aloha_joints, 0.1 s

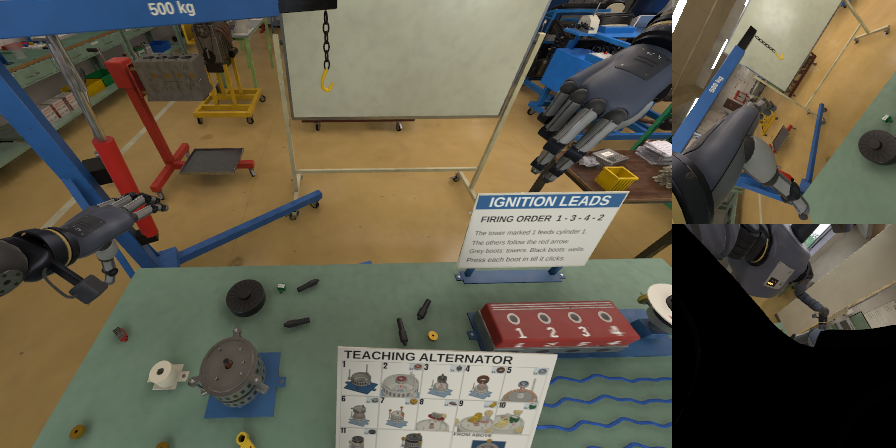R joints 86 60 -48 85 136 -115 -74, 427 -309 1404, 6 21 -98, -54 83 14, 45, tips 15 17 124, 24 77 126, 6 77 125, -10 40 66, -21 39 60. L joints -12 59 21 131 51 -60 3, 479 370 1204, 39 13 -91, -87 37 -32, 96, tips 15 33 109, 21 -127 110, 4 -127 111, -13 -128 107, -30 -123 86. Torso joints 892. Base. Camera 131 -3 1605, 69 -2 -72, -3 -100 0
[-0.201, 1.033, 0.368, 2.286, 0.890, -1.051, 0.056, 1.00, 0.015, 0.033, 0.109, 0.021, -0.127, 0.110, 0.004, -0.127, 0.111, -0.013, -0.128, 0.107, -0.030, -0.123, 0.086, 1.497, 1.046, -0.835, 1.489, 2.380, -2.014, -1.287, 0.47, 0.015, 0.017, 0.124, 0.024, 0.077, 0.126, 0.006, 0.077, 0.125, -0.010, 0.040, 0.066, -0.021, 0.039, 0.060, 0.892, 0.000, 0.000, 0.000]

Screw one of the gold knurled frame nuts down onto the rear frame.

[-0.199, 1.037, 0.370, 2.285, 0.895, -1.053, 0.058, 1.00, 0.015, 0.033, 0.109, 0.021, -0.127, 0.109, 0.004, -0.127, 0.111, -0.013, -0.128, 0.107, -0.030, -0.123, 0.085, 1.774, 1.040, -1.231, 1.457, 2.460, -2.018, -1.436, 0.47, 0.015, 0.016, 0.124, 0.024, 0.077, 0.126, 0.006, 0.077, 0.125, -0.010, 0.041, 0.066, -0.021, 0.040, 0.060, 0.890, 0.000, 0.000, 0.000]
